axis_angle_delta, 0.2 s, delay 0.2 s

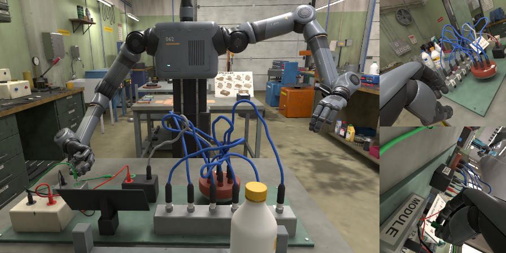R 538 -340 95, 97 10 -21, -9 100 4, 4, tips 16 37 124, 24 58 125, 6 57 124, -14 43 56. L 420 470 222, 17 -39 -91, -82 45 -35, 24, tips 16 -27 124, 25 -67 125, 6 -67 125, -13 -41 66. Base. Camera 1281 106 473, -96 -8 -28, -8 100 -1

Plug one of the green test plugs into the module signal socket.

right position: -0.3 -0.1 -0.9; rotation: -0.88 -0.25 0.41 1.2; gripper: 0.0; thumb: 0.2 1.2 -0.4; index: -0.1 -0.7 -0.2; middle: 0.0 -0.5 -0.2; ring: 0.0 0.0 0.0
left gripper: 2.4; thumb: 0.0 0.0 0.0; index: 0.0 0.0 0.0; middle: 0.0 0.1 0.0; ring: 0.0 0.0 -0.1
base: 0.0 0.0 0.0
